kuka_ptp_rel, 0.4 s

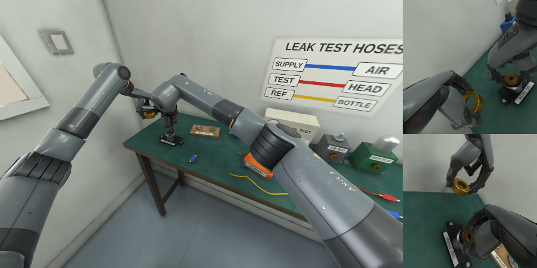R joints 91 12 -54 51 -129 77 -135, 652 165 65, 0 0 -100, 99 17 0, 30, tips 16 24 123, 26 70 124, 6 71 125, -13 42 57. L joints 63 49 -23 73 74 -84 -13, 715 269 114, 1 -1 -100, -79 62 -1, 46, tips 17 -14 124, 26 -76 125, 6 -76 125, -14 -43 57. Torso joints 445. Base. Head 2 36. Camera 139 3 416, 81 2 -59, 3 -100 0

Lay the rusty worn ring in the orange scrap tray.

R: PTP_REL {A1 0.58, A2 -0.08, A3 0.26, A4 -0.58, A5 0.31, A6 0.25, A7 -0.44}
R: GRIP(15.2)
L: PTP_REL {A1 0.06, A2 -0.06, A3 -0.04, A4 -0.23, A5 0.01, A6 0.04, A7 -0.12}
L: GRIP(30.4)
SET_base({forward -0.1, left 0.0, turn_left -0.05})
